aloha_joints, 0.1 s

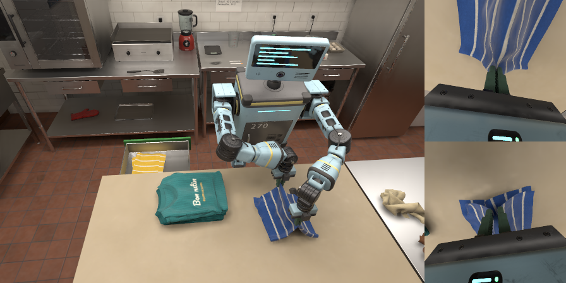R joints 106 9 -107 106 86 -73 95, 351 23 935, 1 1 -100, -6 100 1, 13. L joints 105 3 -110 56 -80 73 -126, 581 33 939, 4 0 -100, -4 100 0, 3. Torso joints 490. Base. Camera 1169 -465 2004, -74 11 -67, 12 99 3
[1.828, 0.060, -1.914, 0.973, -1.398, 1.270, -2.208, 0.03, 1.851, 0.149, -1.873, 1.858, 1.506, -1.270, 1.655, 0.12, 0.490, 0.000, 0.000, 0.000]

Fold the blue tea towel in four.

[1.873, 0.089, -1.908, 1.043, -1.404, 1.282, -2.169, 0.00, 1.880, 0.150, -1.838, 1.877, 1.543, -1.301, 1.662, 0.06, 0.490, 0.000, 0.000, 0.000]
